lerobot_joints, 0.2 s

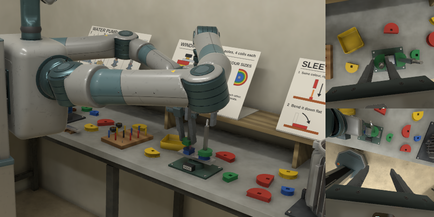R joints 111 71 -92 124 -74 101 -146, 453 -388 261, 0 0 -100, 34 -94 0, 80. L joints 96 -12 -101 82 81 -84 -69, 573 -197 107, 28 8 -96, 27 -96 0, 40. Torso joints 671. Base. Camera -483 -1405 707, 58 76 -29, 80 -60 5
{"right_j1.pos": 111.2, "right_j2.pos": 70.7, "right_j3.pos": -91.7, "right_j4.pos": 123.6, "right_j5.pos": -74.2, "right_j6.pos": 101.2, "right_j7.pos": -145.6, "right_grip.pos": 63, "left_j1.pos": 95.6, "left_j2.pos": -12.0, "left_j3.pos": -101.3, "left_j4.pos": 82.3, "left_j5.pos": 80.8, "left_j6.pos": -83.9, "left_j7.pos": -68.6, "left_grip.pos": 32, "t1.pos": 671.0, "forward.pos": 0.0, "left.pos": 0.0, "turn_left.pos": 0.0}

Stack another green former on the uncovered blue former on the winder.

{"right_j1.pos": 111.2, "right_j2.pos": 70.7, "right_j3.pos": -91.7, "right_j4.pos": 123.6, "right_j5.pos": -74.2, "right_j6.pos": 101.2, "right_j7.pos": -145.6, "right_grip.pos": 63, "left_j1.pos": 93.9, "left_j2.pos": -12.3, "left_j3.pos": -102.7, "left_j4.pos": 81.9, "left_j5.pos": 79.2, "left_j6.pos": -83.0, "left_j7.pos": -68.1, "left_grip.pos": 24, "t1.pos": 671.0, "forward.pos": 0.1, "left.pos": 0.1, "turn_left.pos": 0.0}
